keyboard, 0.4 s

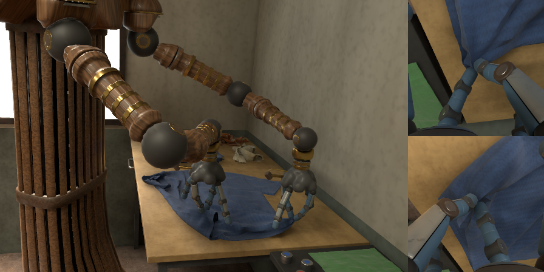R 42 601 1251, 0 100 0, 75 0 66, 0, tips 0 -10 182, 115 0 177, 0 8 183, -122 0 175. L 363 608 1249, 0 100 0, -72 0 69, 0, tips 0 9 181, 116 0 177, 0 -10 180, -125 0 174. Base. Camera 1484, 2 26 97, 100 -7 0

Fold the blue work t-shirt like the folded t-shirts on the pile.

R> a1 L> d3 w1
